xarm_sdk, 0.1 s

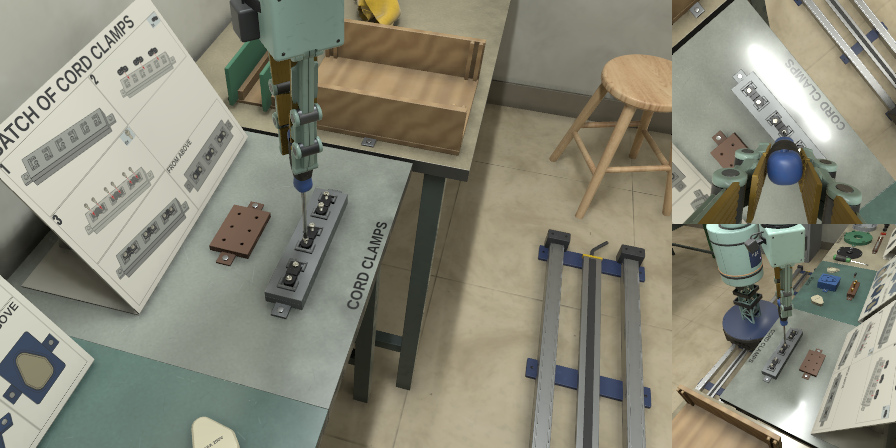R 630 -572 216, -1 -1 -100, -67 74 0, 32. Camera 394 28 726, 21 -67 -71, -96 -29 0
arm.set_servo_cartesian([630.2, -571.9, 215.7, 180.0, -0.5, -137.7])
arm.set_gripper_position(154)

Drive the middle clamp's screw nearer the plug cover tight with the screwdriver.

arm.set_servo_cartesian([631.4, -572.6, 210.7, 180.1, 0.0, -158.3])
arm.set_gripper_position(0)
